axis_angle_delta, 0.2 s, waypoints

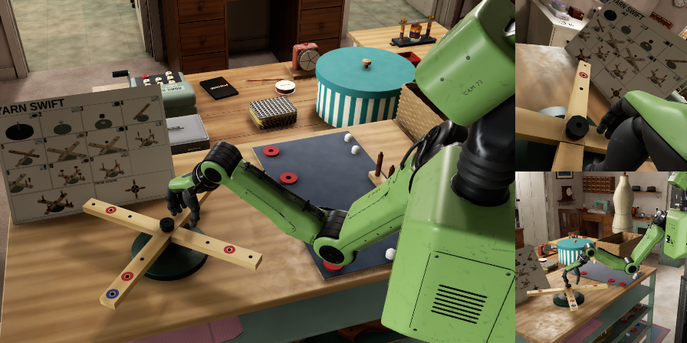R 609 -254 96, 4 6 -100, 92 -40 1, 45, tips 15 16 124, 20 76 125, 4 77 125, -13 78 121. Base. Camera 126 582 947, 27 -75 -60, -94 -34 1

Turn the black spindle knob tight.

position: 3.8 1.4 0.0; rotation: 0.00 0.04 1.00 1.5; gripper: 4.5; thumb: -0.1 0.0 0.0; index: 0.0 0.0 0.0; middle: 0.0 0.1 0.0; ring: 0.0 0.0 0.0
